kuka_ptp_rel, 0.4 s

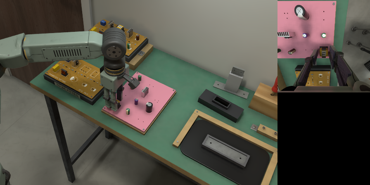R joints -64 103 82 105 75 94 35, 699 81 913, 0 0 -100, -98 -21 0, 35. Torso joints 618. Camera 250 -435 1728, 49 45 -75, 71 -71 4

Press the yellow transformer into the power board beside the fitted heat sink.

PTP_REL {A1 -0.10, A2 -0.39, A3 0.55, A4 0.39, A5 0.51, A6 -0.50, A7 -0.12}
